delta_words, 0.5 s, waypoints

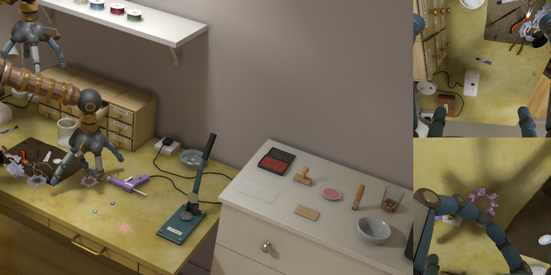R -282 1136 1521, 0 100 0, -65 0 76, 22, tips 0 -20 163, 132 0 168, 0 22 163, -131 0 169. L -535 876 1773, 0 100 0, 44 0 -90, 195, tips 0 110 179, 110 0 179, 0 -110 179, -110 0 179. Camera 1184, 6 53 85, 99 -12 0

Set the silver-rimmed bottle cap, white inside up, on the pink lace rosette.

R right 2 down 37 cw 1 close 15t500502498i501500500m500497498r497500498 L right 0
